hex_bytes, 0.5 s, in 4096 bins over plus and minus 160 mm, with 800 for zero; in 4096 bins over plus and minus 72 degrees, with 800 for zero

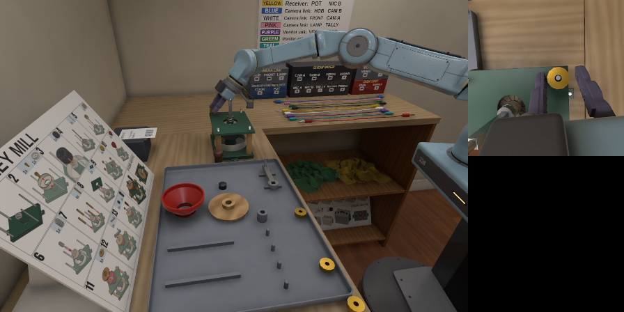R -64 330 888, -59 79 -17, -28 0 96, 37. Camera 451, 0 50 86, 100 0 0

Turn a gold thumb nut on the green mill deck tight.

7FF80880A7B7801857B4B
